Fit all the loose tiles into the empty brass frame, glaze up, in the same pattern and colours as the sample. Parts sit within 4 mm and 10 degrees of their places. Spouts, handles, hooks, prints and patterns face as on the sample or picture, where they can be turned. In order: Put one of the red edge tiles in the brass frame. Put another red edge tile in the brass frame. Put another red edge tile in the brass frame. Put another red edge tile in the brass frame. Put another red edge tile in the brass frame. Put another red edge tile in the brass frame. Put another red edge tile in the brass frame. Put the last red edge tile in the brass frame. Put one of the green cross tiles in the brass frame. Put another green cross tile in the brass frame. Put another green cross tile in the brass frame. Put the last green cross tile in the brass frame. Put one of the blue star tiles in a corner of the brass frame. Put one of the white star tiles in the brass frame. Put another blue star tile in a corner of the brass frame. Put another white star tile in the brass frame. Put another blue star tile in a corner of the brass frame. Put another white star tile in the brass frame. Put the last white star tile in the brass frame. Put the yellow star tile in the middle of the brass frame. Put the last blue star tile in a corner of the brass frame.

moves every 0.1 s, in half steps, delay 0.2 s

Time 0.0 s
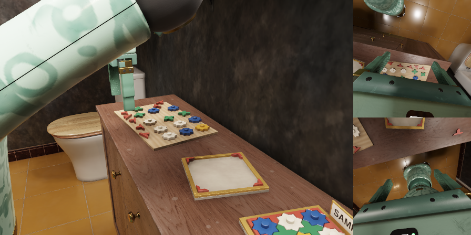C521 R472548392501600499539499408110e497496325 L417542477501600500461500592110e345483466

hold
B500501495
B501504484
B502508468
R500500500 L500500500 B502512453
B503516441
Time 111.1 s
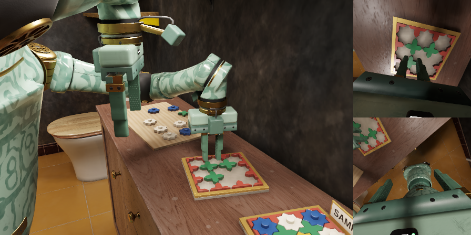C521 R480548364500600499496499400110e473496293 L521592415501600499599499513022e474559467

L483498610501506502500e446502562
L483498610501506502500e445500557
L483500610
L483500610500504500500
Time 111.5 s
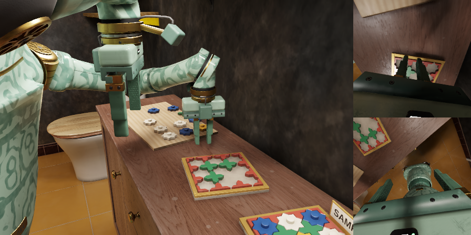C521 R480548364500600499496499400110e473496293 L517592439501600499600500508022e462559481

L483498610500506500500
L483498610500506500500
L485498609502504499500e453496530
L485500609502504499500
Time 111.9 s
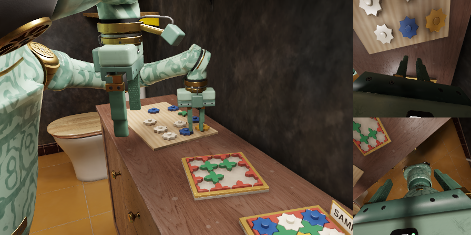C521 R480548364500600499496499400110e473496293 L514592459501600498600499505022e453558489

L483500610501506502500
L483500610501506502500
L483504610502504499500
L484508607502504499500
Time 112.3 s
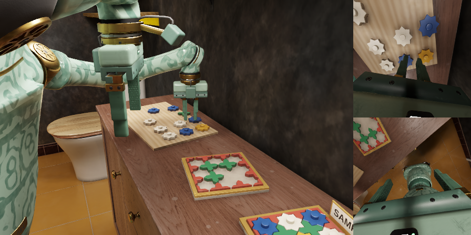C521 R480548364500600499496499400110e473496293 L511592483500600498600500501022e443556495

L486510599502506499500e486506504
L487510589
L490512566502504499500
L493510543502504499500
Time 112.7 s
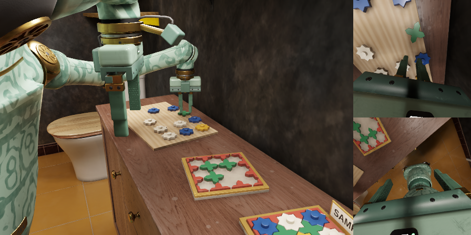C521 R480548364500600499496499400110e473496293 L508594505501600498600499498022e438555498

L497508523
L498504508
hold
hold
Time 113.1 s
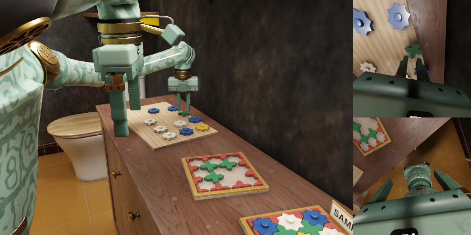C521 R480548364500600499496499400110e473496293 L507596514501600499600498496022e437556498

hold
L500506500
L500514500500502500500
L500518500
L501520497
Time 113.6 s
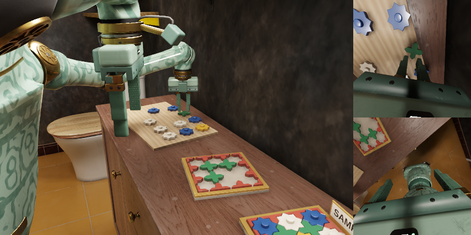C521 R480548364500600499496499400110e473496293 L507598514501600499600499495022e437557497

L501516497
L499512498
hold
hold
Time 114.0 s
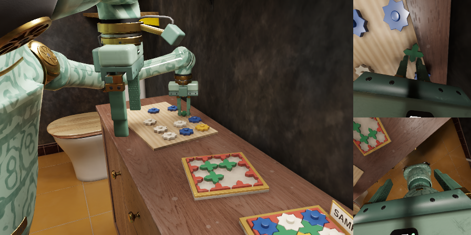C521 R480548364500600499496499400110e473496293 L507601513501600499600499495022e437559497

hold
L498498501500500500478
hold
L500498500
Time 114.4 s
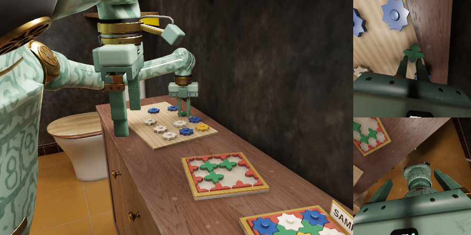C521 R480548364500600499496499400110e473496293 L507602513501600499600498495022e437559497

hold
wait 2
L498490501
L499480498
L501468495
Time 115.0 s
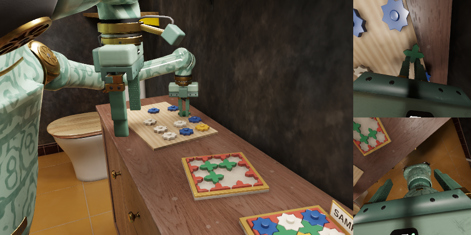C521 R480548364500600499496499400110e473496293 L507602513501600499600499495013e437558497

L504460486500498500500
L508466463500496500500
L514478436500496500500
L520490414498496501500
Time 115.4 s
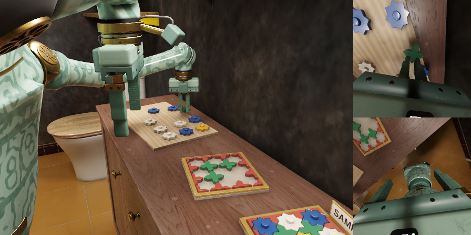C521 R480548364500600499496499400110e473496293 L508595511501600499600499496013e438555498

L525496400498494501500
L529500391
L529500388500496500500e540518474
L528500389500494500500e546518471
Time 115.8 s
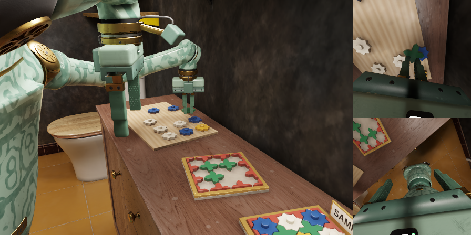C521 R480548364500600499496499400110e473496293 L512593495501600499600499499013e441556496

L528498389500494500500e548512467
L528498389497494499500e551508464
L528498389497494499500e553508460
L526500390e554508454
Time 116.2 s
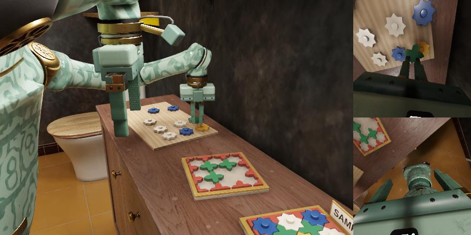C521 R480548364500600499496499400110e473496293 L519593469501600500600499503013e453559488

L528500389500496500500
L529498391499494498500
L526498390499494498500
L527498392500494500500
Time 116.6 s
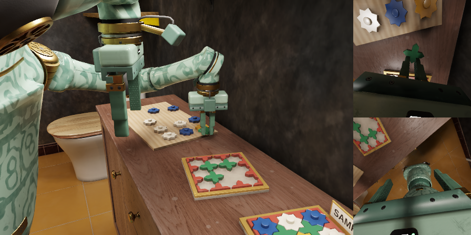C521 R480548364500600499496499400110e473496293 L525593445500600499600500507013e465560477

L529500391500496500500e552504423
L527504392499496498500
L525508393499494498500
L523510405499494498500
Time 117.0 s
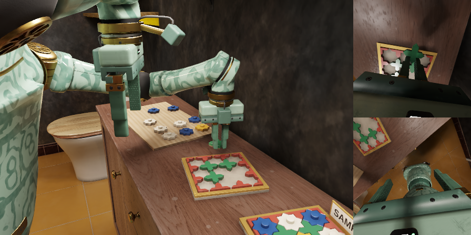C521 R480548364500600499496499400110e473496293 L531594422500600499599500511013e476560462

L520512419499496498500
L513514444499496498500
L508514465
L503510485
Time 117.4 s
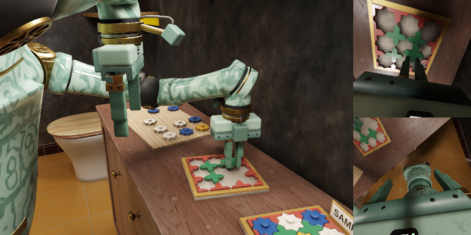C521 R480548364500600499496499400110e473496293 L535596404500600499599500514013e481560450

L500506496
hold
hold
hold
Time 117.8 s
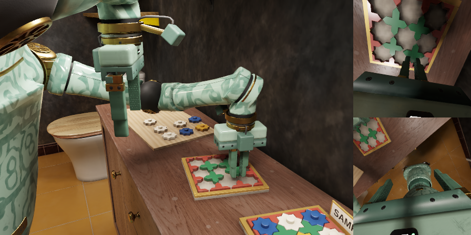C521 R480548364500600499496499400110e473496293 L536599399501600498599500515013e482561445

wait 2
L498500501
L498502501
L498506501
L498510501e497514495
L500512500
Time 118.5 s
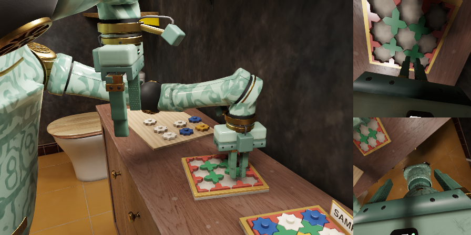C521 R480548364500600499496499400110e473496293 L536599399501600498599500515013e482562446

L500512500
L498508501
L498504501
hold
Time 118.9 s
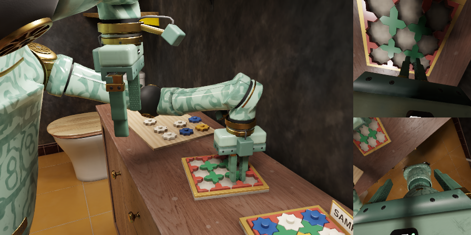C521 R480548364500600499496499400110e473496293 L536602399500600498599500516013e481564445

hold
hold
L499498498500500500512
hold
hold
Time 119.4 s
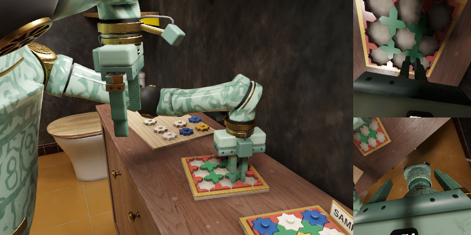C521 R480548364500600499496499400110e473496293 L536602400501600498599500515018e481564445

hold
L498494501
L498486501
L499472503
L499456505
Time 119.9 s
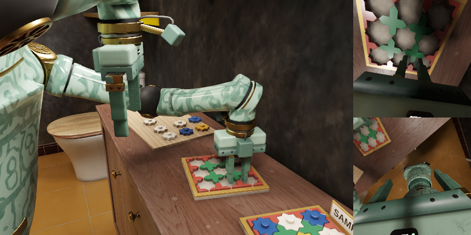C521 R480548364500600499496499400110e473496293 L536602399500600498599500516025e481564445

L493454520500504500500
L490466543500508500500
L486482568500510500500
L482492592501510502500
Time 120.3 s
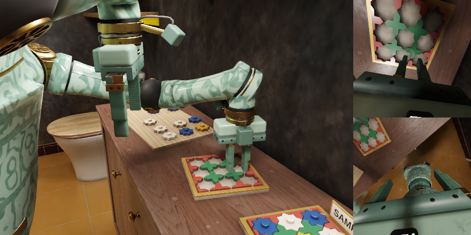C521 R480548364500600499496499400110e473496293 L535594402501600498599499513025e482559450

L479498603501512502500e463508572
L478498605500512500500e458510571
L477500608500512500500e456498572
L477500608501512502500e454488571
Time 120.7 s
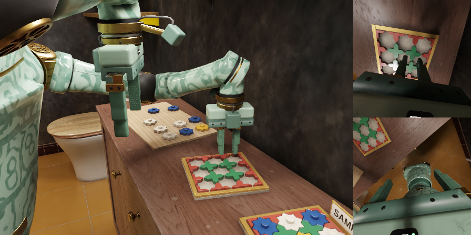C521 R480548364500600499496499400110e473496293 L532592422501600499600499505025e475560465

L477498608501512502500
L478498605501512502500
L478498605500512500500
L478500605500510500500
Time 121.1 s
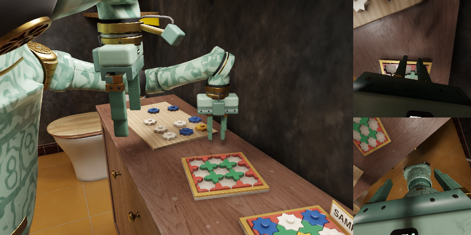C521 R480548364500600499496499400110e473496293 L527592445501600499600499496025e464558479

L477500608500510500500
L477500608501512502500e458502531
L479502607503512501500
L478506605502512499500
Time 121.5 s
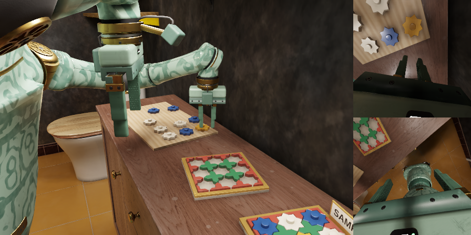C521 R480548364500600499496499400110e473496293 L523592468501600498599499488025e455557488

L480508600500512500500
L482510592500512500500
L485512574502510499500
L489510553502508499500
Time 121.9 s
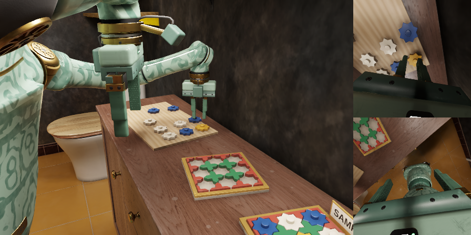C521 R480548364500600499496499400110e473496293 L519594490500600498598499479025e448557492

L492508530502506499500
L496504514
L498502504
hold
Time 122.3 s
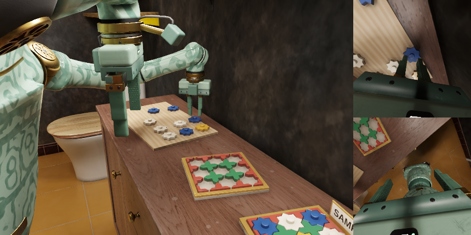C521 R480548364500600499496499400110e473496293 L517596500501600499597499474025e446558493

hold
hold
L500506500
L501512502
L500514500
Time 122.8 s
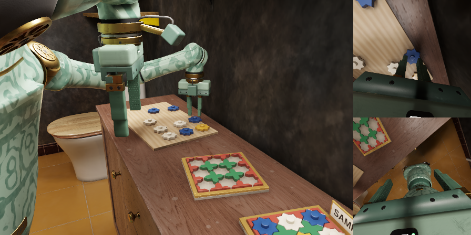C521 R480548364500600499496499400110e473496293 L517596500501600499596499474025e446558493

L500510500e503512494
L500506500
hold
hold
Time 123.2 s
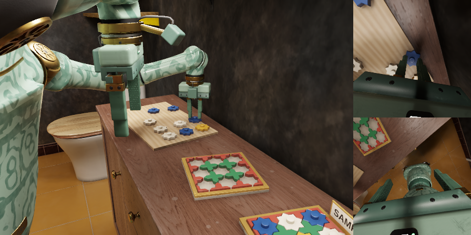C521 R480548364500600499496499400110e473496293 L517599501501600499596499474025e446560492

hold
L499498498500500500475
hold
hold
hold
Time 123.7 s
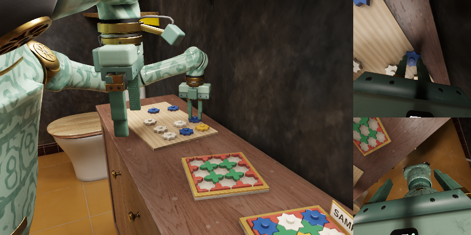C521 R480548364500600499496499400110e473496293 L517600501501600499597499474014e446560492

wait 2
L498490501
L500480500
L500466496500502500500
L502460487
L509466467500506500500
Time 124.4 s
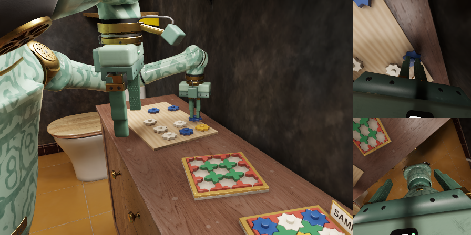C521 R480548364500600499496499400110e473496293 L517597500501600499596499474012e447559492

L517478442500510500500
L523490417500512500500
L528496401498514501500
L531498394498514501500
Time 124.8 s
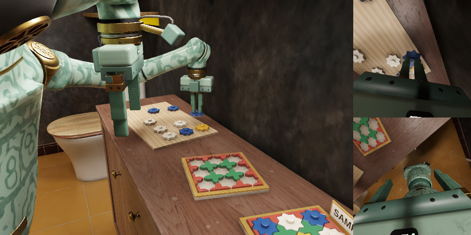C521 R480548364500600499496499400110e473496293 L520591491501600500595499469012e451557491

L531498394500512500500
L532500391500512500500
L531500390499514498500
L530498392499514498500
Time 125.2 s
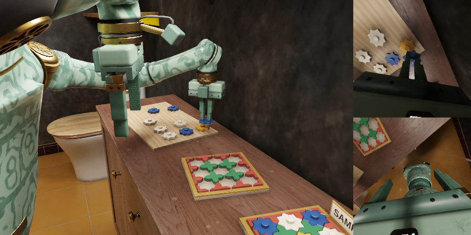C521 R480548364500600499496499400110e473496293 L526591469500600500592500460012e460558483

L531500394499512498500
L531504394498512501500
L528510398500514500500
L525512409499514498500
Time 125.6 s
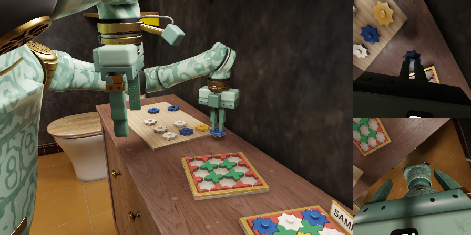C521 R480548364500600499496499400110e473496293 L532591449501600499588499452012e468558475

L520514423499512498500
L514514448500508500500
L509512467500506500500
L503508485
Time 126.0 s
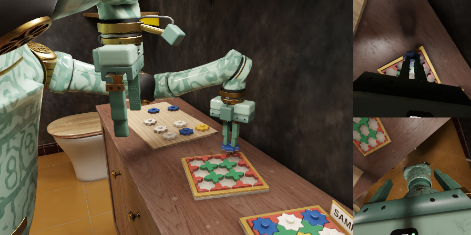C521 R480548364500600499496499400110e473496293 L538594428500600499582499443012e477560460

L500504496
hold
L498500501
hold
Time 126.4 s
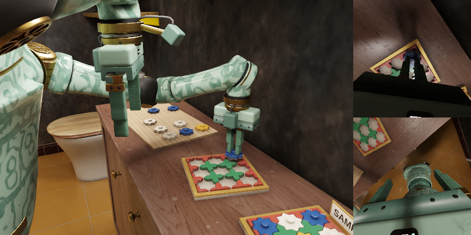C521 R480548364500600499496499400110e473496293 L539596425500600499581499442012e478561458

hold
L500498500
hold
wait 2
L497500499500502500500
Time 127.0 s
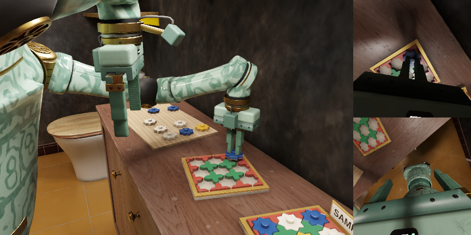C521 R480548364500600499496499400110e473496293 L539596425500600499581499442012e478561458

L499502498
L499506498500502500500
L499510498
L498512501
L498512501
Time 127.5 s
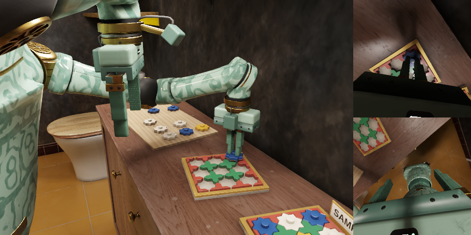C521 R480548364500600499496499400110e473496293 L539598425500600499580499440012e477562458

L498510501
hold
L499500498
hold
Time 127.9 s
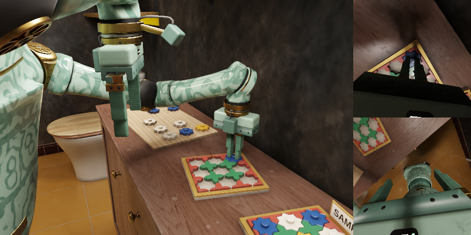C521 R480548364500600499496499400110e473496293 L539600425500600499580499440012e477563457

hold
hold
L498500501500500500513
hold
hold
